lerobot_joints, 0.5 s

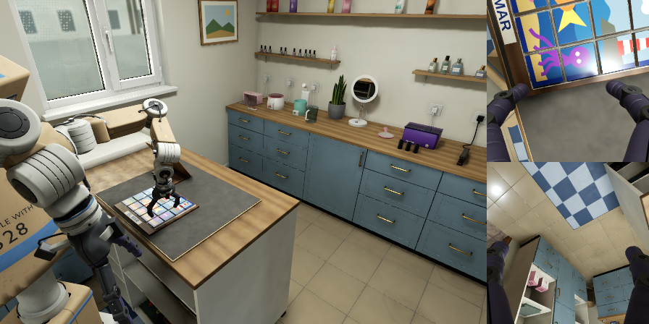R joints 130 17 -97 90 -84 24 51, 439 -133 1249, 27 11 -96, -39 92 0, 126, tips 0 -74 146, 0 74 147. L joints 95 70 -123 128 -81 -11 18, 184 448 931, -21 17 -96, 64 76 0, 86, tips 0 51 146, 0 -52 146. Torso joints 596. Base. Camera 703 -439 1675, -18 86 -47, 98 20 0
{"right_j1.pos": 129.5, "right_j2.pos": 17.3, "right_j3.pos": -96.8, "right_j4.pos": 89.7, "right_j5.pos": -83.8, "right_j6.pos": 24.3, "right_j7.pos": 51.4, "right_grip.pos": 100, "right_thumb_x.pos": 0.0, "right_thumb_y.pos": -74.4, "right_thumb_z.pos": 146.1, "right_index_x.pos": 0.0, "right_index_y.pos": 73.7, "right_index_z.pos": 146.7, "left_j1.pos": 94.8, "left_j2.pos": 69.8, "left_j3.pos": -122.6, "left_j4.pos": 127.7, "left_j5.pos": -81.3, "left_j6.pos": -11.4, "left_j7.pos": 17.5, "left_grip.pos": 68, "left_thumb_x.pos": 0.0, "left_thumb_y.pos": 50.7, "left_thumb_z.pos": 145.5, "left_index_x.pos": 0.0, "left_index_y.pos": -51.8, "left_index_z.pos": 146.0, "t1.pos": 596.1, "forward.pos": 0.0, "left.pos": 0.0, "turn_left.pos": 0.0}

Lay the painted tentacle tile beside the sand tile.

{"right_j1.pos": 129.5, "right_j2.pos": 17.3, "right_j3.pos": -96.9, "right_j4.pos": 89.6, "right_j5.pos": -83.8, "right_j6.pos": 24.3, "right_j7.pos": 51.3, "right_grip.pos": 100, "right_thumb_x.pos": 0.0, "right_thumb_y.pos": -74.4, "right_thumb_z.pos": 146.1, "right_index_x.pos": 0.0, "right_index_y.pos": 73.6, "right_index_z.pos": 146.7, "left_j1.pos": 103.8, "left_j2.pos": 81.5, "left_j3.pos": -114.5, "left_j4.pos": 118.0, "left_j5.pos": -79.0, "left_j6.pos": -3.8, "left_j7.pos": -24.1, "left_grip.pos": 71, "left_thumb_x.pos": 0.0, "left_thumb_y.pos": 52.7, "left_thumb_z.pos": 146.2, "left_index_x.pos": 0.0, "left_index_y.pos": -53.3, "left_index_z.pos": 146.6, "t1.pos": 596.1, "forward.pos": -0.1, "left.pos": 0.1, "turn_left.pos": 0.0}
